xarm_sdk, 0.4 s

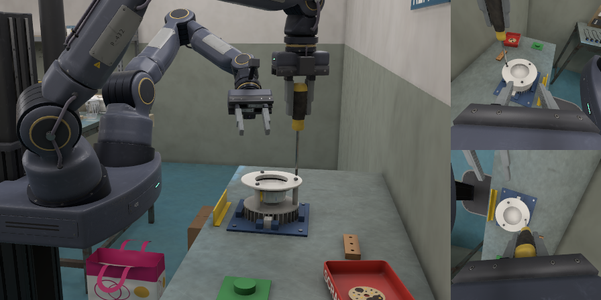R 512 21 251, 0 2 -100, 94 35 1, 29. L 405 129 182, 22 -79 -57, -96 -27 0, 52. Base. Camera 543 -1013 415, -17 95 -24, 98 18 0
right.set_servo_cartesian([512.0, 21.5, 250.6, 179.7, -1.1, 110.6])
right.set_gripper_position(222)
left.set_servo_cartesian([405.0, 128.6, 182.0, 180.0, -55.1, -74.6])
left.set_gripper_position(404)
base.move(0.0, 0.0, 0.0)

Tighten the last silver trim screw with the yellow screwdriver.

right.set_servo_cartesian([512.0, 21.6, 250.1, 180.0, -0.7, 167.5])
right.set_gripper_position(0)
left.set_servo_cartesian([405.0, 128.7, 181.7, 180.0, -55.1, -74.6])
